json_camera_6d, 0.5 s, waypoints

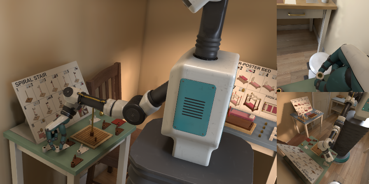R -349 235 1351, 8 100 1, -91 8 -40, 5, tips 15 31 124, 16 58 126, 6 44 66, -10 41 59, -21 41 54. Base. Camera 872, 10 -90 -42
{"arm": {"position": [-0.349, 0.235, 1.351], "rotation": [0.399, -0.019, -0.917, -0.913, 0.078, -0.400], "gripper": 0.005, "thumb": [0.015, 0.031, 0.124], "index": [0.016, 0.058, 0.126], "middle": [0.006, 0.044, 0.066], "ring": [-0.010, 0.041, 0.059], "little": [-0.021, 0.041, 0.054]}, "base": [0.000, 0.000, 0.000]}

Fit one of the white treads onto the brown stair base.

{"arm": {"position": [-0.268, 0.122, 1.350], "rotation": [-0.096, -0.044, -0.994, -0.982, -0.159, 0.102], "gripper": 0.000, "thumb": [0.016, 0.036, 0.123], "index": [0.017, 0.052, 0.124], "middle": [0.006, 0.044, 0.066], "ring": [-0.011, 0.041, 0.059], "little": [-0.021, 0.040, 0.054]}, "base": [0.000, 0.000, 0.000]}
